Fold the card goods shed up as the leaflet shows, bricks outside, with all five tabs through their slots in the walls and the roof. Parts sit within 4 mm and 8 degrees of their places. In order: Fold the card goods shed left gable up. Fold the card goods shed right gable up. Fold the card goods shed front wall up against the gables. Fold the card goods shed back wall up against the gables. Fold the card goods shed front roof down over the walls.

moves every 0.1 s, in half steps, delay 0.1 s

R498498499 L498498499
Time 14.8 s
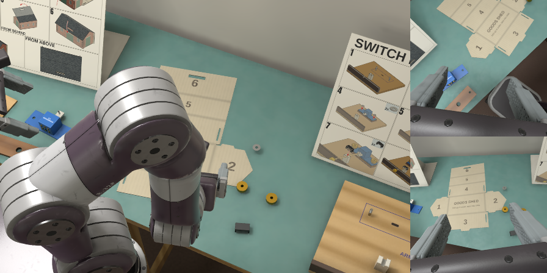C557 R489740391510563577599503485094e479636345 L406752431553582521522510403094e372637403

B499496500
B495487499
R503500497 L503500497 B489474497
B484461496
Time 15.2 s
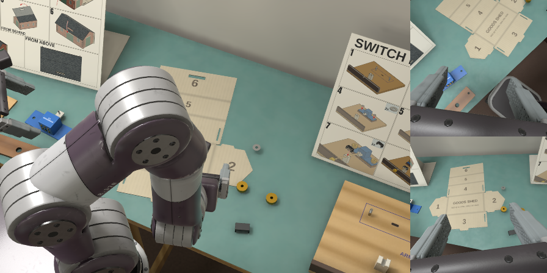C557 R491740390510563577599502485094e481636343 L408752430553582520522509403094e374637402

B481451495
B479445494
B477443494
B477444495
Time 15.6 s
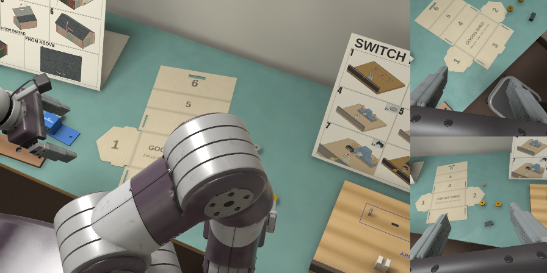C557 R512740373511563577598503483094e498636329 L430752414553582520521510403094e392637389

B480449495
B483457495
B487467496
B492479498
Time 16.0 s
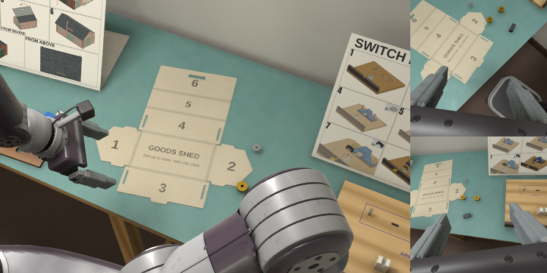C557 R530740358512563577598503482094e516636314 L449752400553582519519510402094e411637375

hold
hold
hold
hold
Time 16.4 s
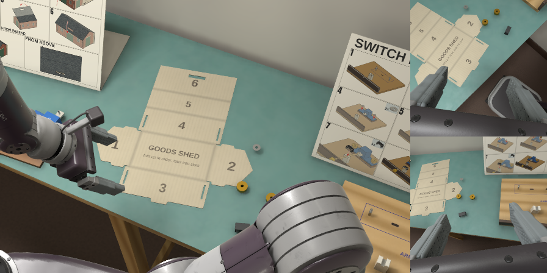C557 R532740356513563577598503482094e520636310 L451752399554582519519510402094e416637372

hold
hold
hold
hold
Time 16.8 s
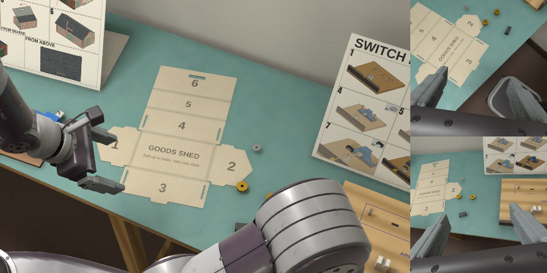C557 R532740356513563577598503481094e521636310 L451752398553582519519510402094e416637372

hold
R488506511500496500500 L494506513501496498500
R481514524500490500492 L490514526499492496493
R467526543500480500500 L486526548500486492500
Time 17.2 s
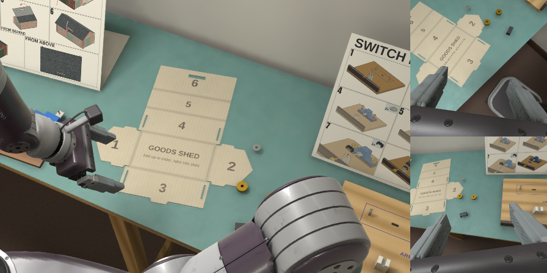C557 R531741357511563577599503484094e521636311 L450753400554582520521510403094e416638373

R452538559499474498485 L480536565501480488487
R443544571499470498500 L476542576500476485500
R439546574501468498493 L473544582501474484494
R438546572500468500500 L472546584501472484500
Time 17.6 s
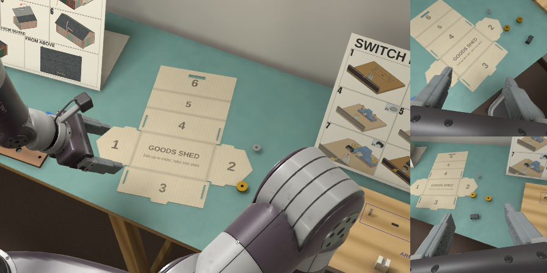C557 R521750371497564577600502503072e522643323 L446761414558577527536507407075e412647383

R439546570500468500493 L473544582502472486495
R439544568500466500500 L473542582502472486500
R439546568500466500494 L471542581502472484494
R441546569501468498500 L471544581502472484500
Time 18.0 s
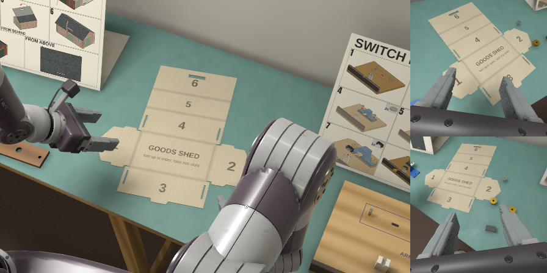C557 R509760387479564574596501527059e520654339 L441771432560570539554501416064e406661394

R441546569501468498493 L474546578502474486496
R441544569500466500500 L480552565501478488500
R444544567498466499493 L484560548500482492500
R444546567499468498500 L495568524502488494500
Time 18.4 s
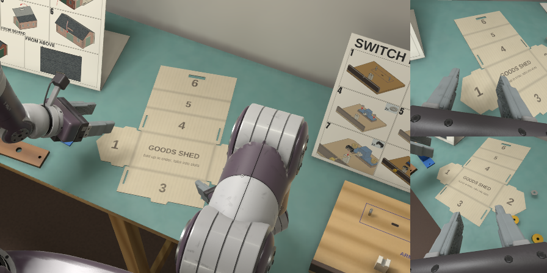C557 R496770402462565566587501549045e515664353 L436782448559564549567495426060e402676401

R446548566501468498496 L503572505
R453554557500472500500 L505560495502496501500
R462560545500478500500 L504540493
R478570525500486500500 L504518495
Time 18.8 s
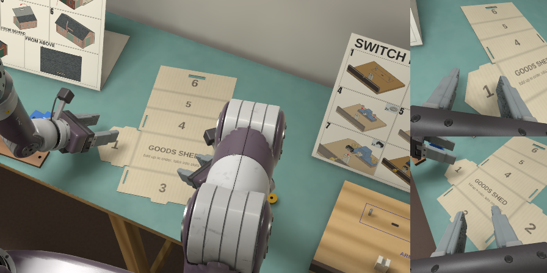C557 R486782416450566556575501566041e511676364 L436796449558563552570494428060e402691405

R489576509502492501500
R498562501
R501542496
R503520497501502498500
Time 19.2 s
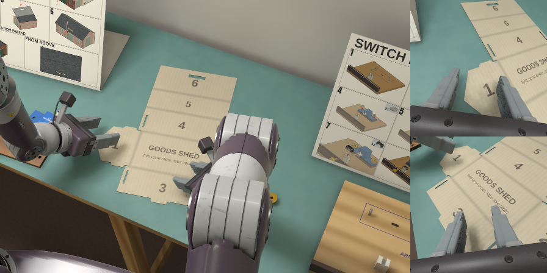C557 R483796419446565553571500571041e510691369 L436797449558563552570495429060e403693405

hold
hold
Re497510481
R501500498e495508480
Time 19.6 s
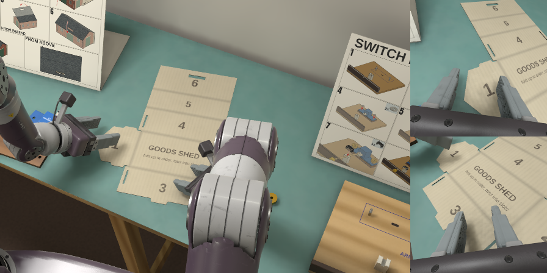C557 R483797419447566554571500570041e510694369 L436797449558563552570495429060e403693405

hold
hold
hold
hold
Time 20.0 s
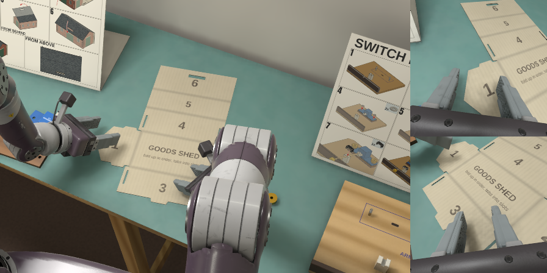C557 R483798419447566554571500570041e509695367 L436797449558563552570495429060e403693405

hold
R501496496 L501496496
hold
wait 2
R508512500 L504514493
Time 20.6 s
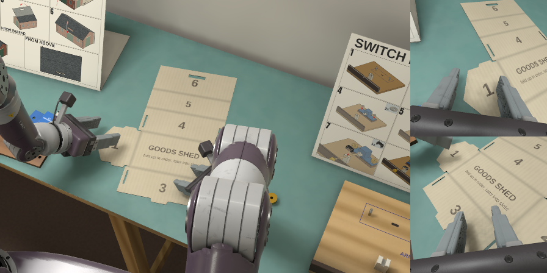C557 R483797419447566554571500570041e509694367 L436797449558563552570495429060e403693404

R514524502 L508528488
R512526501 L510530488498500499500
R504522499 L507522491
L510512488
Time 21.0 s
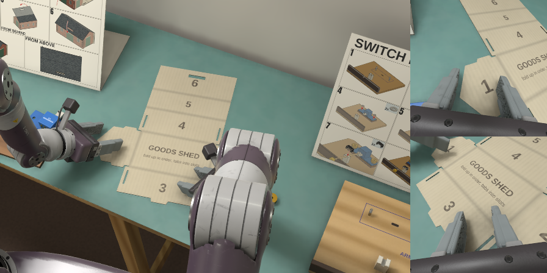C557 R485801420447565554571500570041e511698367 L438802448558563552570494429060e404697405

R498516491 L513506485
L513498485
L512486489498502499500
L513474491501502502500
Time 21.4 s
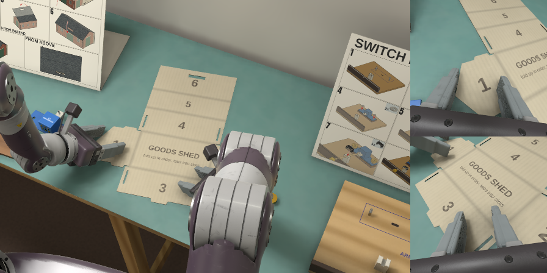C557 R485801420447564555571499570041e511699367 L439803446557562553571496429062e405698404

L517468490504502507500
L522464490509504511500
L526462489512504510500
L530466488508502508500
